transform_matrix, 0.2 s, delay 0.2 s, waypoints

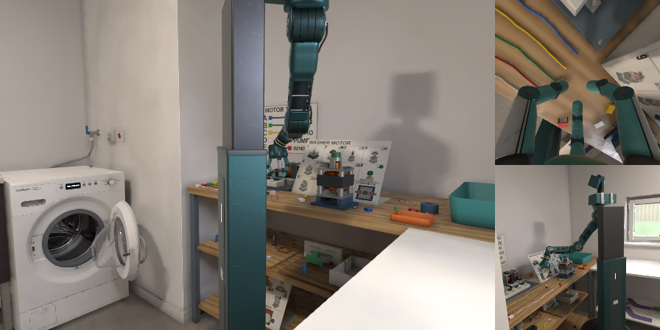R 171 526 93, 11 12 -99, 76 -65 0, 35, tips 0 -26 153, 22 13 153, -22 13 153. Base. Camera -283 -900 296, 20 97 -10, 98 -20 0
matrix: 0.638 0.762 0.108 0.171 0.753 -0.647 0.120 0.526 0.162 0.005 -0.987 0.093; gripper: 0.035; thumb: 0.000 -0.026 0.153; index: 0.022 0.013 0.153; middle: -0.022 0.013 0.153
base: 0.000 0.000 0.000

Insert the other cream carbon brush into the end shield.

matrix: 0.769 0.639 -0.021 0.147 0.638 -0.765 0.090 0.527 0.041 -0.082 -0.996 0.083
base: 0.000 0.000 0.001
